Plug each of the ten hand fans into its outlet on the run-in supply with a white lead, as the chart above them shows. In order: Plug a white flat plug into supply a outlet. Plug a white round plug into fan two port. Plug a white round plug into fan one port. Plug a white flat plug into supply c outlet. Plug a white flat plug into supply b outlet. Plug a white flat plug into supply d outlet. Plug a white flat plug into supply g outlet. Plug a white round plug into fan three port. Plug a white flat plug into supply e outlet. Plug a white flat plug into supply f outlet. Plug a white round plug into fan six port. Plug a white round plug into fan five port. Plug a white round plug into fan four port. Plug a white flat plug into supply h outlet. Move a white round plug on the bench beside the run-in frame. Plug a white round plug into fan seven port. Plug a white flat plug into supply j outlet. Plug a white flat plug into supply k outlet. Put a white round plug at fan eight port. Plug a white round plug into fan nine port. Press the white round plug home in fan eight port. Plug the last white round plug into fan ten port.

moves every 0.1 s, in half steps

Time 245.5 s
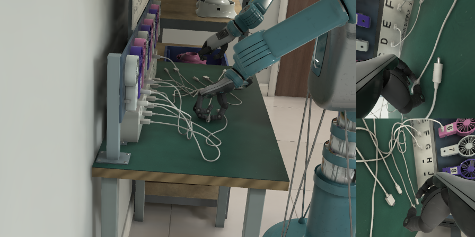C523 R538632708478586547410500457015t517526606i518568607m507543574e608551745 L534652607492588453599501484000t517465606i518442607m507456574e555583558

L502504498t503480487i504519487m500500497
L502494500t503479487m500500497
L502482500i504519488m500500497
L496468499500504500500t502481488m500500497
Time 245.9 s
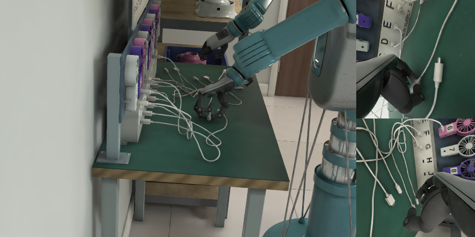C523 R538632708478586547410500457015t517526606i518568607m507543574e608551745 L534650608492588453599501484000t518464606i519443607m507456569e555583558

L492462500500510500500t502485491i503515491m500500497
L483460502500520500500t501489493i502511493m500500497
L477462503498532500500t501491495i502509495m500500497
L472464504498536500500m500500497e480454469
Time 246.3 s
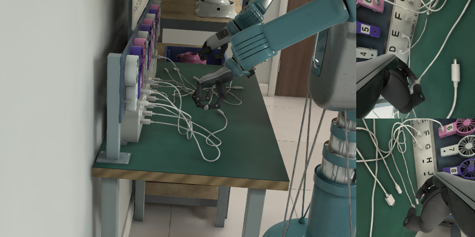C523 R538632708478586547410500457015t517526606i518568607m507543574e608551745 L530642608485588454595501470000t518464606i519443607m507456566e552577553

L470464506500538500500m500500497e480452469
L470464508500538500500
L470466508500538500500m500499499
L469466510500536500500
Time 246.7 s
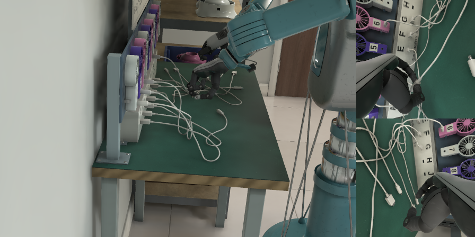C523 R538632708478586547410500457015t517526606i518568607m507543574e608551745 L524635610473587460583501445000t518464606i520443607m507456563e548568546

L471468512500536498500
L470470516500536498500
L468472517502536500500t501490495i501510494
L469476520502536500500t501488493i501512492e496464483
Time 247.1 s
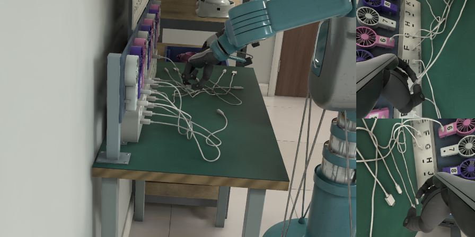C523 R538632708478586547410500457015t517526606i518568607m507543574e608551745 L517628613463587468566500425000t518464606i520443607m507455563e547561541

L468480524500536500500t501490495i501510494m500499499
L470482526500536500500t501488493i500512492
L471484528500536500500t502491495i499510494
L471486530500536498500t502489494i499512492
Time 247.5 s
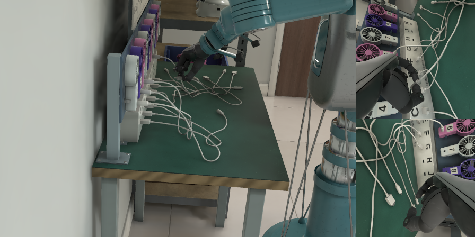C523 R538632708478586547410500457015t517526606i518568607m507543574e608551745 L510624619456587479543500410000t517463605i522443607m507454562e546554540

L470488532500536498500t503487493i499514491
L471488530502536500500t503488494i501512492
L471486530502538500500t503486493i502514491e491458523
L471484528500538500500t504484491i503516489e488446534
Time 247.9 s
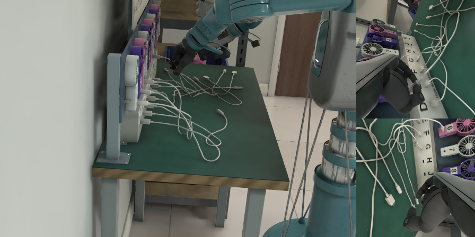C523 R538632708478586547410500457015t517526606i518568607m507543574e608551745 L504622626452588492517500401000t518464606i519443607m507454562e545547543

L470482526500534500500t503486492i503514491
L469484520500526498500t503484490i504516489
L466486513500520498500t502487493i503512492e498440555
L470492506t501491496i502509495e501454549
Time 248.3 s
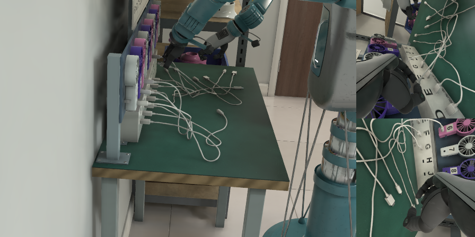C523 R538632708478586547410500457015t517526606i518568607m507543574e608551745 L497618631452588501496500400000t519464606i519444607m507454562e543535553

L477496503502502500500e502474537
L487500501e504486521
L494500501e502496509
hold
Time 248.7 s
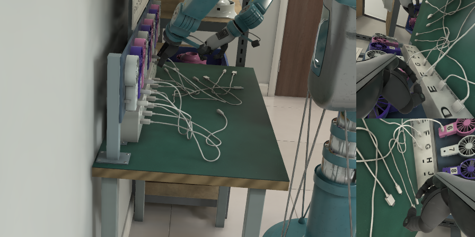C523 R538632708478586547410500457015t517526606i518568607m507543574e608551745 L493618631452588503495501400000t519464606i520444607m507454562e543531558

hold
hold
L496502499499498496500
L496504499498500489500e497538475
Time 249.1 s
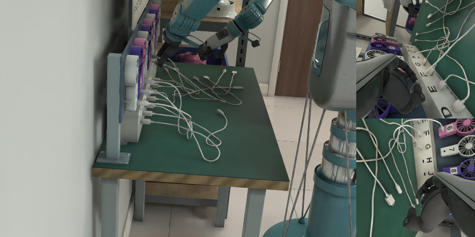C523 R538632708478586547410500457015t517526606i518568607m507543574e608551745 L493618631453588502496500400000t518464606i520444607m507454562e543533557

L496506499499500485500
L498504502501502486500
hold
hold
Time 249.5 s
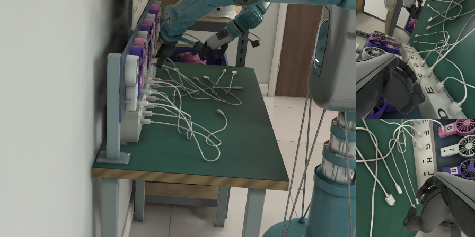C523 R538632708478586547410500457015t517526606i518568607m507543574e608551745 L493619631461592502495501400000t518464606i520444607m507454562e543541553

L500500500500500500500
hold
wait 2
L498500498
L497500497
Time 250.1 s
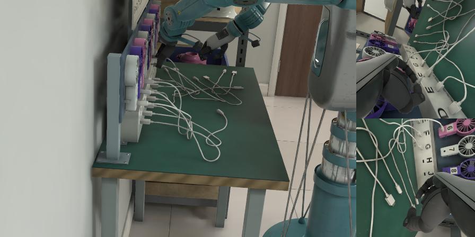C523 R538632708478586547410500457015t517526606i518568607m507543574e608551745 L493619631461592502495501400000t518464606i520444607m507454562e543541553

L496500499
L496500501
L495500503
L496500501
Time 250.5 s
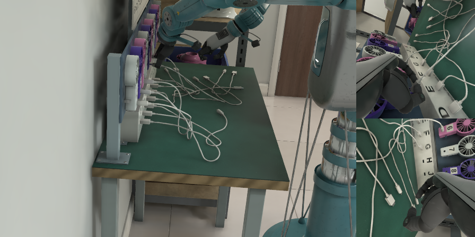C523 R538632708478586547410500457015t517526606i518568607m507543574e608551745 L492619631461592502495501400000t518464606i520444607m507454562e543542553

L496498499
hold
hold
L498500500
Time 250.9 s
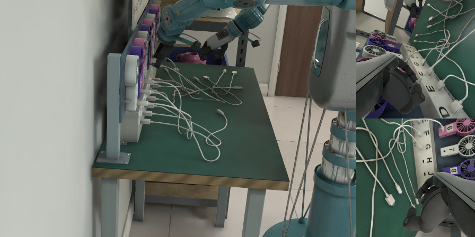C523 R538632708478586547410500457015t517526606i518568607m507543574e608551745 L492619631461592502495501400000t518464606i520444607m507454562e543542553

hold
Lt501489494i501511493m500501501
L496498501t502487492i502513491
L494496501t502484491i503515490
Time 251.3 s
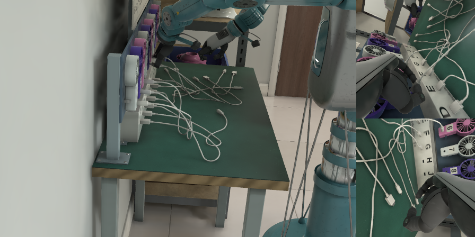C523 R538632708478586547410500457015t517526606i518568607m507543574e608551745 L491619631461592503495501400000t519464606i519444607m507455563e543543553

L492496500t502482489i504517488
L488498497t502480488i504518487
Lt502479487i505519486
L491498496
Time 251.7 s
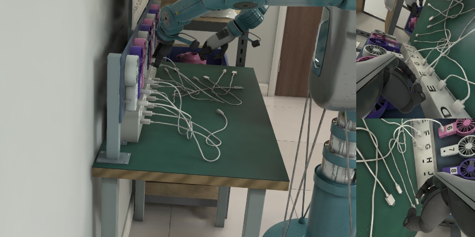C523 R539632708478586547410500457015t517526606i518568607m507543574e608551745 L491619632461592503495501400000t520464606i519443607m507455563e543544554

hold
hold
hold
L491498494
L491498496
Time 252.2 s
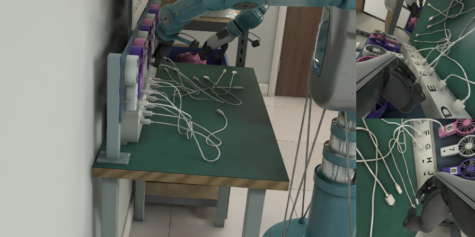C523 R539632708478586547410500457015t517526606i518568607m507543574e608550745 L491619632461592503495501400000t520464606i519443607m507455563e543544554

hold
hold
hold
L494498499t500489494i502511494
L498498500t500499500i500501500
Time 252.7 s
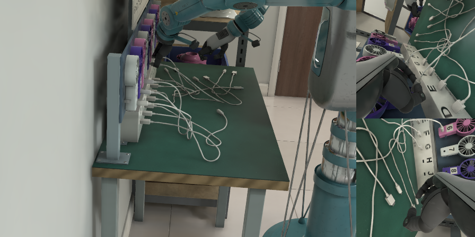C523 R539632708478586547410500457015t517526606i518568607m507543574e608551745 L490619632461592502495501400000t520464606i519443607m507455563e543544554

L500498500t500501500i500499500
Lt500502500i500498500
L498502500t500502500i500498500
Lt500503500i500498500
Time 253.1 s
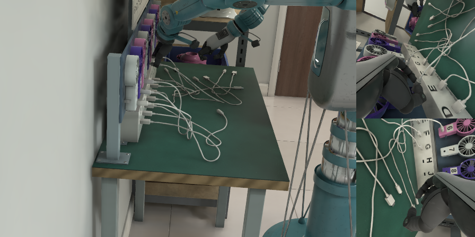C523 R538632708478586547410500457015t517526606i518568607m507543574e608550745 L490618632461592503495501400002t520466607i518442608m507455563e543543554

Lt499505500i499495500m500501504
Lt498503500m500502507
Lm500502507
L502500500m500500506
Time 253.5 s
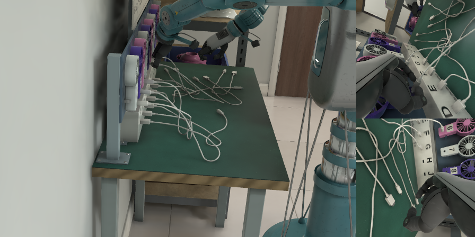C523 R538632708478586547410500457015t517526606i518568607m507543574e608551745 L490619632461592502495501400008t519470607i518437608m507457568e543543554

L508500502m500499505
L516502503
L518502502
L518502502
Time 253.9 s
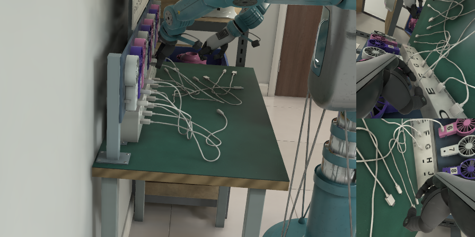C523 R538632708478586547410500457015t517526606i518568607m507543574e608551745 L493619632461592502495501400008t518470607i518436608m507457574e543541554

hold
L504500501
hold
Lt500495500i501505500
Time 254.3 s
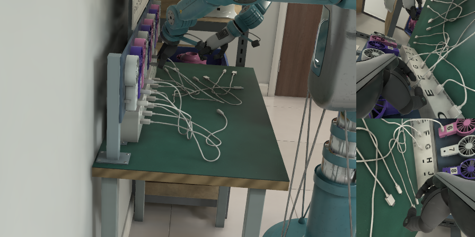C523 R538632708478586547410500457015t517526606i518568607m507543574e608551745 L494619632461592502495501400008t518470607i518436608m507456574e543540554

hold
Li501505500
Li500504500
Lt500498498i501504498m500500499
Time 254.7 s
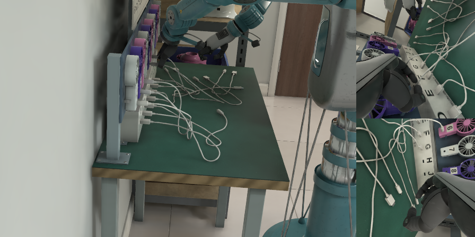C523 R538632708478586547410500457015t517526606i518568607m507543574e608551745 L494619632461592502495501400001t518465607i519442608m507456574e543540554

Lt501491494i502510494m500500497
Lt501485490i503514490
Lt501487492i502512493m500500497
Lt500491496i501508496m500500497
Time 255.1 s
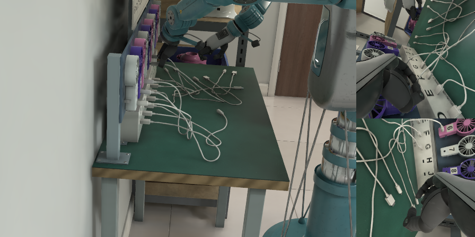C523 R538632708478586547410500457015t517526606i518568607m507543574e608551745 L494619632461592502495501400000t519461604i519446605m507456570e543540554

L498498498t500496499i501505499m500500497
L497496495t500498500i500503500m500500497
L495496495m500500497
L493498494m500500497
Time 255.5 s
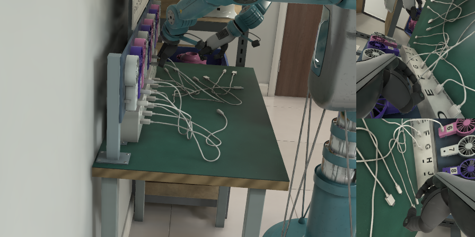C523 R539632708478586547410500457015t517526606i518568607m507543574e608550745 L494619632461592503495501400000t519462605i519446607m507456567e543540553

L489498495t499498499i500503499m500500497
L484498497t499499500i500502500m500499498
L480498496m500499500
L477498495t499500501i500501500m500500502
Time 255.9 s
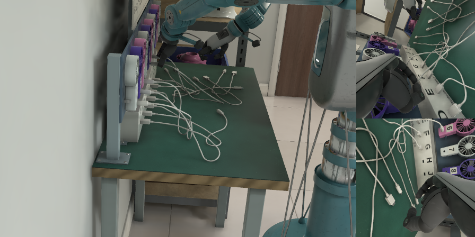C523 R539632708478586547410500457015t517526606i518568607m507543574e608551745 L494619632462592503495501400000t519462605i519446607m507455565e543542553

L477498495m500501503
Lm500501504
L484498499t499500500m500500504
hold
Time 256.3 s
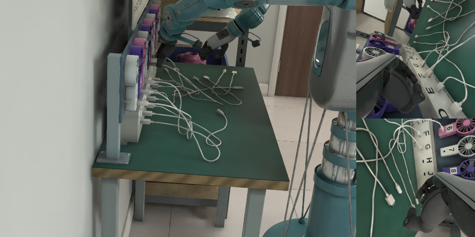C523 R539632708478586547410500457015t517526606i518568607m507543574e608551745 L493619632462592503495501400000t519463606i519446607m507456569e543543553

Li500500501m499500503
hold
Lt499500501i500498501
L488498497t498504501i499494501m500500502
L492498498t498507502i498490501m500500502
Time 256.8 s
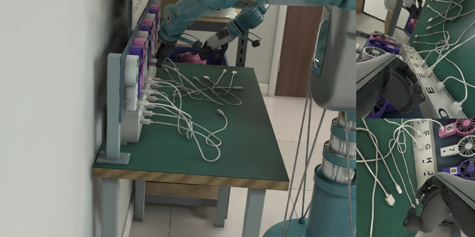C523 R539632708478586547410500457015t517526606i518568607m507543574e608551745 L493619631461592503495501400000t519464606i519446606m506457572e543543553

L498496500t499507500i498489501m500500502
L503492503i498489502m500500502
L516490503i499495501
L526482502t500501500i500499500
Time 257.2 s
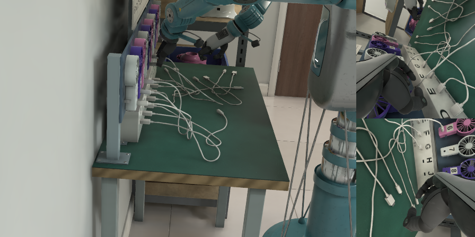C523 R538632708478586547410500457015t517526606i518568607m507543574e608551745 L494617632461592503495501400011t518471606i517434608m506457574e543540553

L537480498498502500500
L546488494500508500500
L551502493500518500500
L552516489500526502500
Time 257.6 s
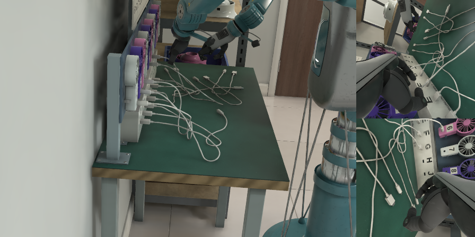C523 R538632708478586547410500457015t517526606i518568607m507543574e608550745 L504615631461592506486500401011t518471606i518434608m506457574e544534550

L554524489500534502500
L554526489502538502500
L554526487502538502500
L554526487502536502500
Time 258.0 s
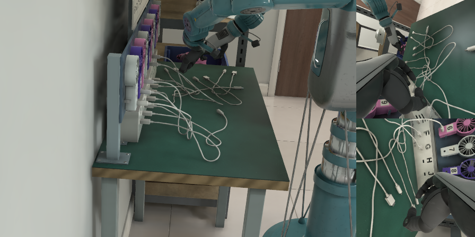C523 R538632708478586547410500457015t517526606i518568607m507543574e608551745 L516621629462591517460500408011t518471606i518434608m506457574e545544541

L554526489502538502500
L554528489502538502500
L552528489502536502500e510536482
L552528489502536502500e509532486
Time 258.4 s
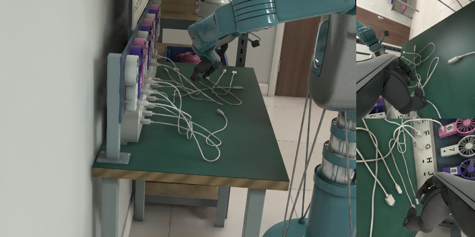C523 R538632708478586547410500457015t517526606i518568607m507543574e608551745 L527626627466590528437500422011t518471606i518434608m506457574e547553535

L552528489503538503500e511534488
L550530488503538503500
L545532489503536503500
L543538491502536500500
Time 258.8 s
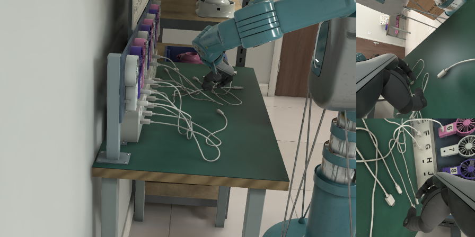C523 R538632708478586547410500457015t517526606i518568607m507543574e608550745 L538633625473588538418500442011t518471606i518434608m506457574e550560533

L539544492502536500500
L530542494502532500500
L517532496502524500500
L509518498502514500500
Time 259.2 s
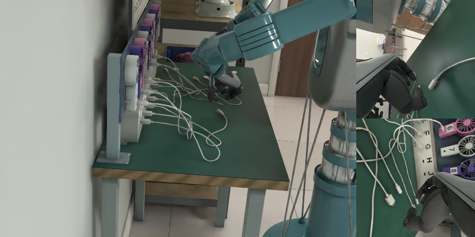C523 R538632708478586547410500457015t517526606i518568607m507543574e608551745 L543641624482588545408501460011t518471606i518434608m506457574e551568536

hold
hold
hold
L498512500
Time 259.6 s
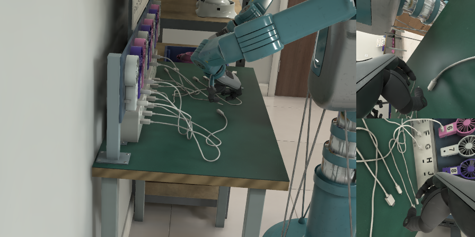C523 R538632708478586547410500457015t517526606i518568607m507543574e608551745 L544641624482587545408501461011t518471606i518434608m506457574e551568536

L498526500498498502500e501506506
L498536500e501510513
L498540500e503516513
L498536498500500502500e506520510
